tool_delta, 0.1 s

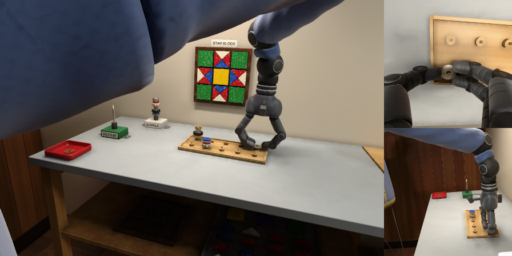R 226 313 787, -3 100 1, -94 -3 35, 19, tips 0 -23 158, 15 18 160, -15 19 161. Camera 331, 1 31 95, 100 -3 0

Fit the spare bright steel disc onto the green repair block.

R500500501500500500498t500501500i500500499m500498499
